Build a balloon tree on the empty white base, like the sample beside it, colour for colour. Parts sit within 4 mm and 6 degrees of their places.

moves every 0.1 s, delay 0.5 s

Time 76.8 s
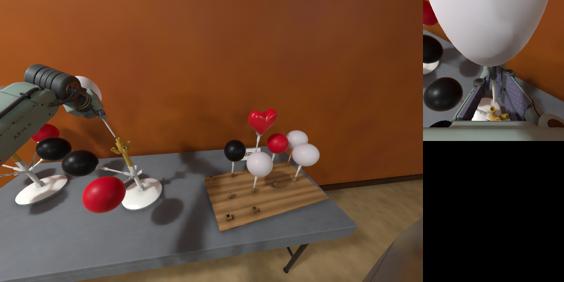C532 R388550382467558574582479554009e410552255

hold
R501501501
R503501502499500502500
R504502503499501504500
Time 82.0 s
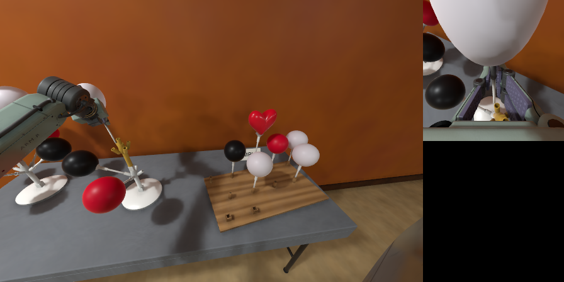C532 R391557382464557573584486553009e409554252

R502506498
R502506499
R502505499
R502505499
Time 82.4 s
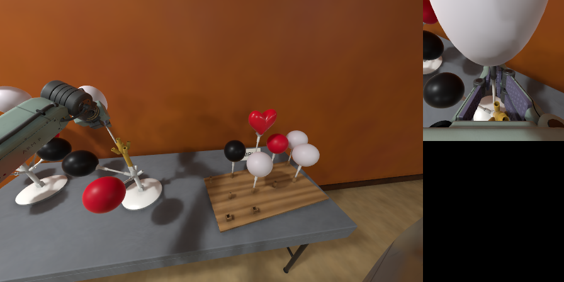C532 R392559381464557573584486553009e409555251

R502505499e500499496
R502505499
R502504499
hold
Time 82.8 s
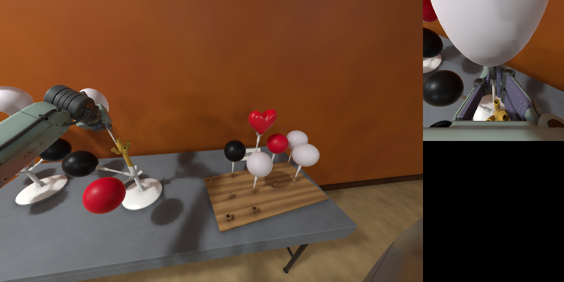C532 R393561381464557573584486553009e409556250

hold
hold
R498494501
R496489502
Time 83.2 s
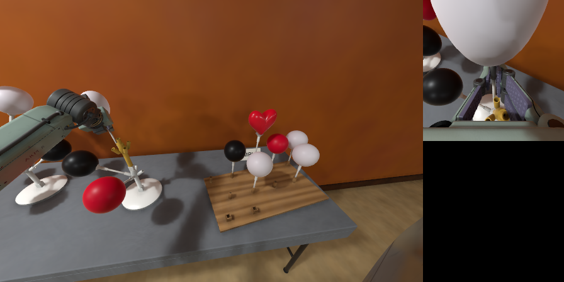C532 R394563380464557573584486553009e408556249

R496487503
R495487503
R495487503
R495487503
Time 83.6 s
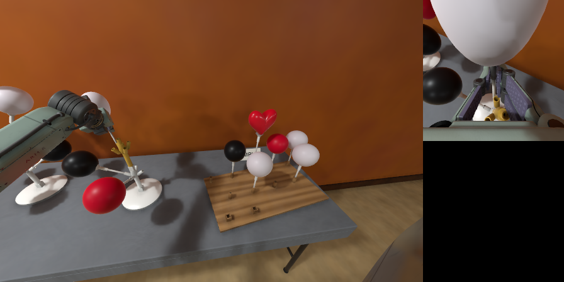C532 R394563380464557573584486553009e408556249

R496488503
R496489502
R497493501
hold
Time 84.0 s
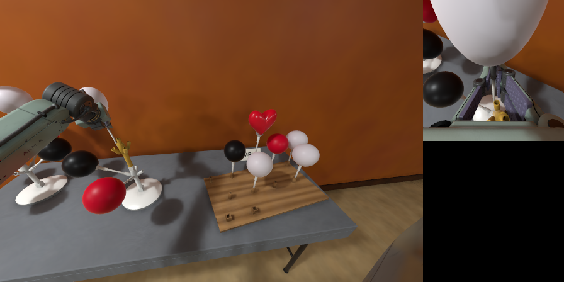C532 R392558381464558573584486553009e409554252

hold
hold
R499502501
R499504503499500499500
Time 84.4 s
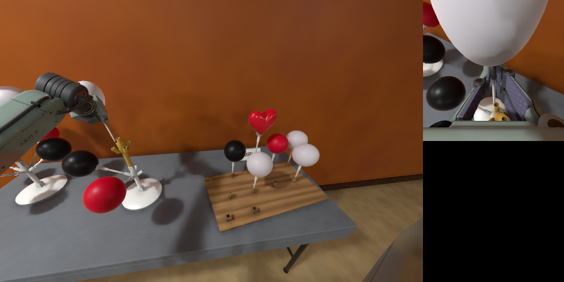C532 R390553382464557573584486553009e410552254

R499505504
R500505503499500499500
R502505501
R503505499e500499498
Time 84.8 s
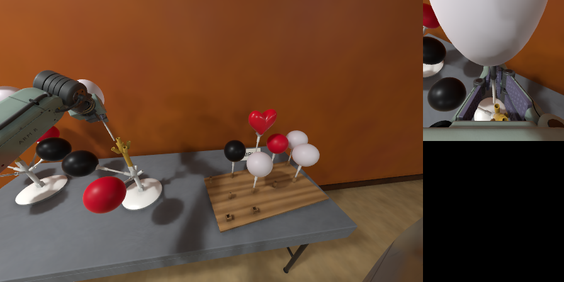C532 R390553382464557573584486553009e410553254

R502505499e500499496
R502505499
R502505498
R502506498
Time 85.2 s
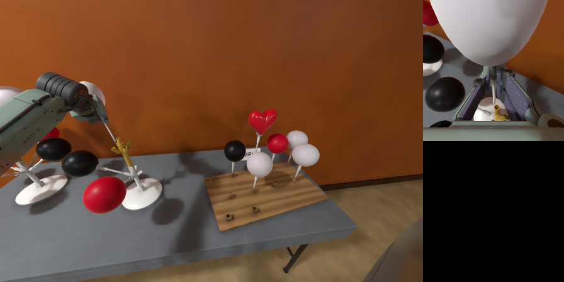C532 R390555384465559573584485553009e410553255

R502505498
R502505499
R502505499
R502506499
